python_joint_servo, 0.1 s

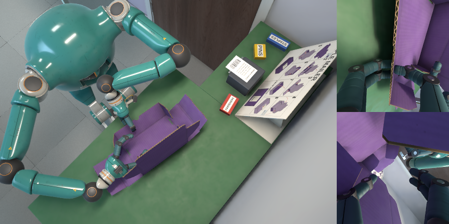R joints 101 79 -76 93 5 57 21, 540 -97 104, -8 99 -8, -84 -2 54, 71, tips 0 -44 146, 12 44 146, -12 44 146. L joints 124 36 -75 127 -124 98 108, 455 -61 26, 63 -16 -76, 76 -9 64, 0, tips 0 9 129, 12 -6 130, -12 -6 130. Torso joints 301. Base. Camera 817 -140 1159, -26 20 -95, 70 71 -4
right.servo_j([1.766, 1.385, -1.321, 1.621, 0.079, 0.990, 0.370])
right.gripper.move(0.071)
right.move_thumb(0.000, -0.044, 0.146)
right.move_index(0.012, 0.044, 0.146)
right.move_middle(-0.012, 0.044, 0.146)
left.servo_j([2.168, 0.622, -1.310, 2.210, -2.170, 1.706, 1.883])
left.gripper.move(0.000)
left.move_thumb(0.000, 0.009, 0.129)
left.move_index(0.012, -0.006, 0.130)
left.move_middle(-0.012, -0.006, 0.130)
torso.move(0.301)
base.move(0.000, 0.000, 0.000)

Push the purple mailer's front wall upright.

right.servo_j([1.774, 1.372, -1.341, 1.633, 0.091, 0.969, 0.492])
right.gripper.move(0.072)
right.move_thumb(0.000, -0.046, 0.145)
right.move_index(0.012, 0.043, 0.147)
left.servo_j([2.178, 0.591, -1.309, 2.206, -2.149, 1.758, 1.946])
left.move_thumb(0.000, -0.008, 0.116)
left.move_index(0.012, 0.007, 0.120)
left.move_middle(-0.012, 0.008, 0.121)
torso.move(0.299)
